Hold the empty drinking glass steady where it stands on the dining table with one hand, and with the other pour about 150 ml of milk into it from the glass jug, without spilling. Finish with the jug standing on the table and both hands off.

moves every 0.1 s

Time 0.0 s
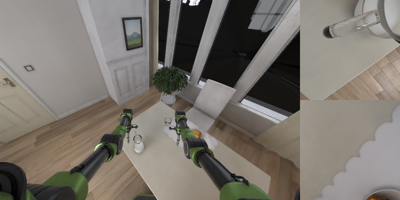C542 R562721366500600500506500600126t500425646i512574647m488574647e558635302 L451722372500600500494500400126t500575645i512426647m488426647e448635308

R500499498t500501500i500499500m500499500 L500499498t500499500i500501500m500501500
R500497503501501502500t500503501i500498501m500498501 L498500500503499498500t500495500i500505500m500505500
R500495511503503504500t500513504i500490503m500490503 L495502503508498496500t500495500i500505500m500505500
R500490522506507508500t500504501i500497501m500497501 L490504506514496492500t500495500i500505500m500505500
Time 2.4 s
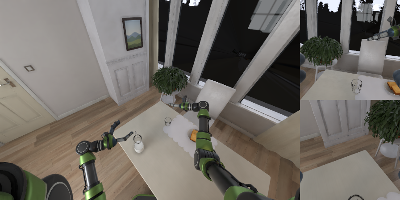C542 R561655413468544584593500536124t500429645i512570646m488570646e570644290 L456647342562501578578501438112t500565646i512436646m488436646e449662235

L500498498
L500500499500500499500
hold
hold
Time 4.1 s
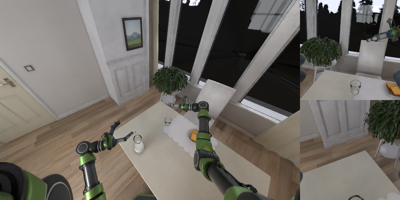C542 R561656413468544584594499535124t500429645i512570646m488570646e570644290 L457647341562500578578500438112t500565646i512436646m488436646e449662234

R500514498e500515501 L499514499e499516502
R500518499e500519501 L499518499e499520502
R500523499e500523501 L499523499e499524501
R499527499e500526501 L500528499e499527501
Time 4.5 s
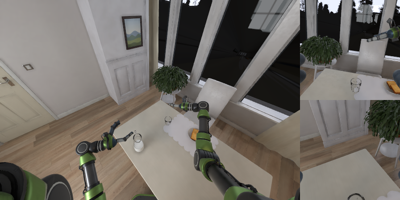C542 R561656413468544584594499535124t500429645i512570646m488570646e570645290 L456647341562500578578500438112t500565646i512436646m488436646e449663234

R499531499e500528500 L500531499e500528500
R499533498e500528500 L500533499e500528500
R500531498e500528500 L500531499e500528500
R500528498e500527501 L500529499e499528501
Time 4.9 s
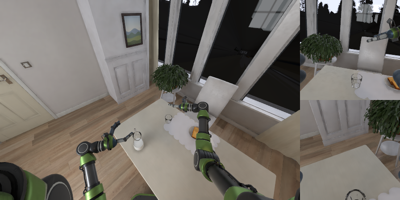C542 R560657412468544584593500535124t500429645i512570646m488570646e570644289 L456649341562500578578500438112t500565646i512436646m488436646e449662234

R500526499e500527501 L500527499e499528501
R500526499e500527502 L500527499e499528501
R500527499e500527502 L500527499e499528501
R500527499e500527501 L500528499e499528501
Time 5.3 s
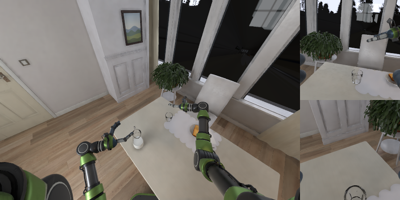C542 R561657413468544584594499535124t500429645i512570646m488570646e570644290 L456649341562500578578500438112t500565646i512436646m488436646e449662234

R500526499e500527501 L500527498e499528501
R500527499e500527501 L499528498e499528501
R500526499e500527501 L499527498e499528501
R500528499e500527501 L499528499e499528501
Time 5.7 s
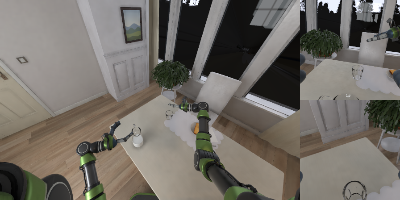C542 R561657413468544584594499535124t500429645i512570646m488570646e570645290 L456649341562500578578500438112t500565646i512436646m488436646e449663234

R499527499e500527501 L500527499e499528501
R499527499e500527501 L500527499e499528501
R499526499e500527501 L500526499e499528501
R500527499e500527501 L500528499e499528501
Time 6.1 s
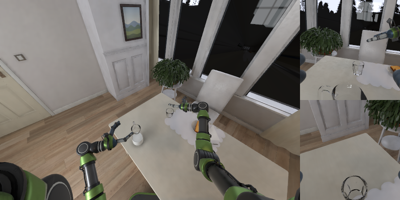C542 R560657413468544584594499535124t500429645i512570646m488570646e570645290 L456649341562500578578500438112t500565646i512436646m488436646e449663234

R500527499e500527501 L500527499e499528501
R500526499e500527501 L500527499e499528501
R500527499e500527501 L500527499e499528501
R500526498e500527501 L500527499e499528501
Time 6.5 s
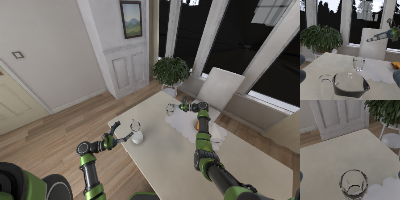C542 R560657413468544584594499535124t500429645i512570646m488570646e570644290 L456649341562500578578500438112t500565646i512436646m488436646e449662234

R500526498e500527501 L500526499e499528501
R500526499e500527501 L500527499e499528501
R500527499e500527501 L500527499e499528501
R500528499e500527501 L500528499e499528501
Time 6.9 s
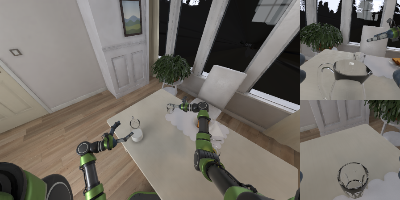C542 R561657413468544584594499535124t500429645i512570646m488570646e570644290 L457649341562500578578500438112t500565646i512436646m488436646e449662234

R500527499e500527501 L499528499e499528501
R500527499e500527501 L499527499e499528501
R500527499e500527501 L499527499e499528501
R499527499e500527501 L500527499e499528501
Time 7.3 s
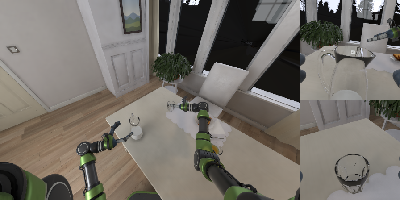C542 R561657413468544584593499535124t500429645i512570646m488570646e570644290 L456649341562500578578500438112t500565646i512436646m488436646e449662234

R499526499e500527501 L500527499e499528501
R499526499e500527501 L500527499e499528501
R500526499e500527501 L500527499e500528501
R500527499e500527501 L500527499e500528501
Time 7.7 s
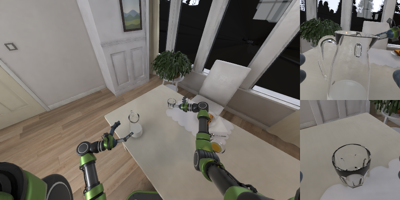C542 R560657413468544584594499535124t500429645i512570646m488570646e570644290 L456649341562500578578500438112t500565646i512436646m488436646e449662234

R500525499e500527501 L500525499e499528501
R500522499e500527501 L500522499e499528501
R500517499e500524502 L500518499e499525502
R500513499e500517501 L500513499e499519501
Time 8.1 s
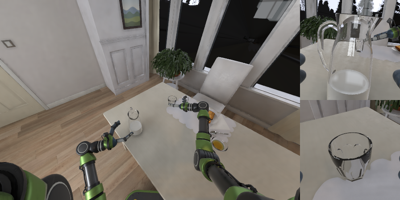C542 R560656413468544584594499535124t500429645i512570646m488570646e570644290 L456647341562500578578500438112t500565646i512436646m488436646e449662234

R500508499e500510501 L500508499e499511501
hold
hold
hold
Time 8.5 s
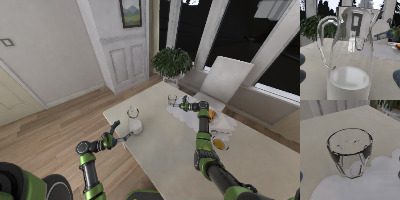C542 R561655413468544584593499535124t500429645i512570646m488570646e570644290 L457647341562500578578500438112t500565646i512436646m488436646e449662234

R497505507t500503500i500497500m500497500 L504501508500504500500t500498500i500503500m500503500
R493510516t500505500i500494500m500494500 L510501517500508500500i500502501m500502501
R489515528t500505500 L518501528500513500500t500494501i500505501m500505501
R486519535t500505500i500495500m500495500 L524502534500517500500t500499500i500501500m500501500
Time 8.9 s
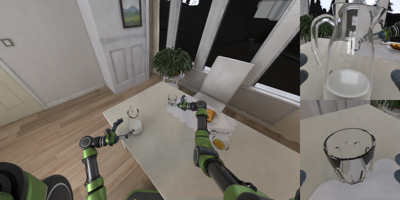C542 R558658419468544584593500536113t500434646i512564647m488564647e570642294 L460647347569500572572500431105t500561646i512439647m488439647e446662240

R486518535t500505500i500495500m500495500 L526501533500517500500t500496500i500504500m500504500
R487516531t500505500i500495500m500495500 L525500528500516500500t500499499i500501499m500501499
R490512523t500504500i500495500m500495500 L520499520500512500500t500497500i500502500m500502500
R493508516t500504500i500495500m500495500 L515499513500509500500t500501500i500500499m500500499
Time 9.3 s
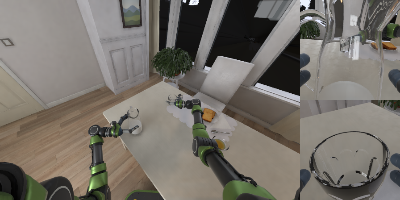C542 R555663428468544584593500536102t500440646i512559646m488559646e570633302 L468647355580500560560500420101t500559646i512441647m488441647e440661254

R496505509t500504500i500495500m500495500 L509499507i500499500m500499500
Rt500504500i500495500m500495500 Li500499500m500499500
Rt500505500i500495500m500495500
Rt500505500i500495500m500495500
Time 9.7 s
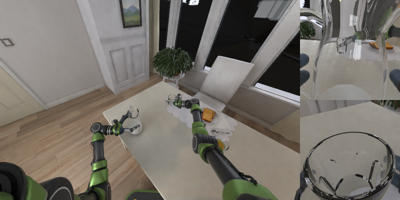C542 R554665430468544584594500535090t500446646i512552646m488552646e570630305 L470647357582500557557500418103t500560646i512440647m488440647e439661258

Rt500505500i500494500m500494500
Rt500505500i500494500m500494500
Rt500505500i500494500m500494500
Rt500505500i500495500m500495500
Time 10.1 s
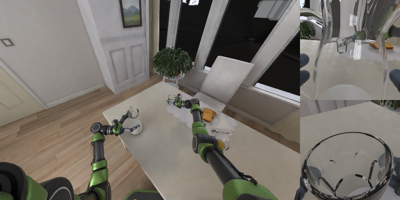C542 R554665430468544584594499535077t500452646i512546646m488545646e570630305 L470647357582500557557500418103t500560646i512440647m488440647e439661258

Rt500505500i500501500m500495500
Rt500505500i500502500m500495500
Rt500501500i500498500m500499500 Lt500496500i500505500m500505500
Rt500504500i500494500m500495500 L501500500
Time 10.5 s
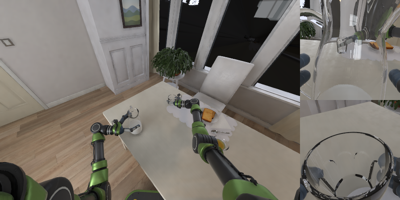C542 R554665430468544584594499535074t500454646i512546646m488544646e570630305 L470647357582500557557500418098t500558646i512443647m488443647e439661258

Rt500509499i500491500m500492500 Lt500496500i500505500m500505500
Rt500511499i500490500m500490500 Lt500496500i500505500m500505500
Rt500511499i500491500 Lt500496500i500505500m500505500
Rt500512499i500490499m500489499 Lt500496500i500505500m500505500
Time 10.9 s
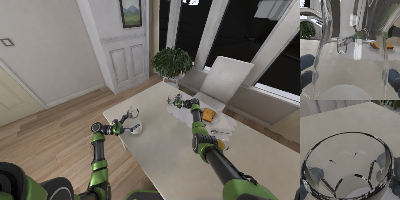C542 R554665430468544584593499535071t500455645i512545647m488543647e570630305 L470648357582500557557500418089t500554646i512448646m488448646e439661258

Lt500496500i500505500m500505500
Lt500496500i500505500m500501500
Lt500501500i500505500
Lt500492500i500506500m500507500
Lt500481499i500514500m500516500
Lt500470496i500522498m500524498
L500497499t500471496i500523498m500524498
L501493500t500470496i500525498m500526498
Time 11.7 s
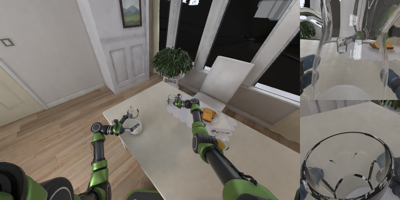C542 R554665430468544584593500535071t500455645i512544646m488543647e569630305 L470647357582500557557500418081t500549645i512453646m488450646e439661258

L502488503500499500500
L505480509501498500500
L510474517502495500500
L517471528503492501500
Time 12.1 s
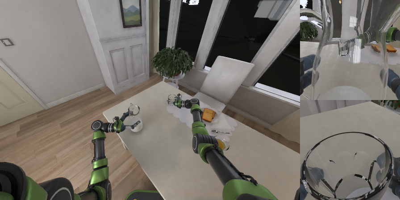C542 R554665430468544584593499535071t500455645i512544646m488543646e570630305 L472643360581500559559500419080t500549645i512453647m488450646e439660260

L523474540505488502500
L529478550507486503500
L533483556510484505500
L536488559512483507500
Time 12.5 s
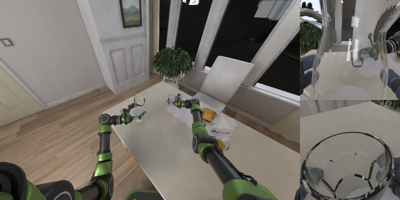C542 R554665430468544584594499535071t500455645i512544646m488543646e570630305 L481636377571498571571508430080t500549645i512453647m488451646e440659266

L537491560514482509500
L537494561514482510500
L537496560514482511500
L537498559514483512500
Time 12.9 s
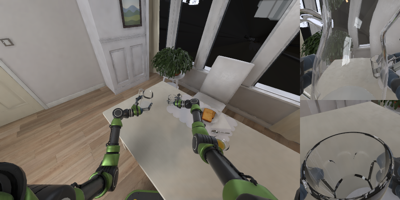C542 R554665430468544584594499535071t500455645i512544646m488543646e569631305 L492635395558494581580523445080t500549645i512453647m488451646e444656275

L536499557514483514500
L536501555514484515500
L536502554514485516500
L536503552514485517500
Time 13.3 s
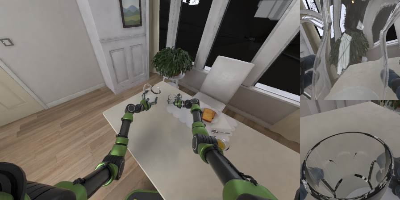C542 R554665430468544584594500535071t500455645i512544646m488543646e569631305 L505637416542489590583544467080t500550645i512453647m488451646e451651286

L535504550513486518500
L535505547513487519500
L534506543512488520500
L533507539512489521500
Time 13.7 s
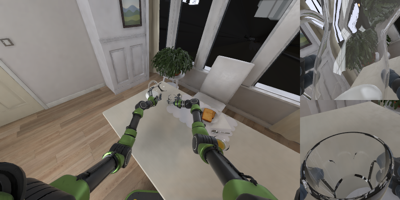C542 R554665430468544584594500535071t500455645i512544646m488543646e569631304 L516640432531483593576563486080t500550645i512454647m488452646e459643297

L531508533511491521500
L528508525510494520500i500522497m500524498
L524507517509496519500
L518506509507498516500
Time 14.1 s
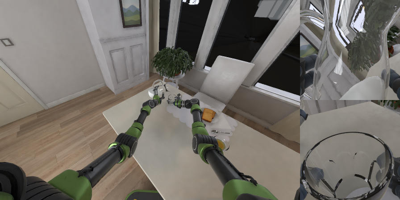C542 R554665430468544584594500535071t500455645i512544646m488543646e569631304 L525644440529479594562578498080t500551645i512455647m488452646e467633306

L512504503506499513500
hold
L503498499
hold
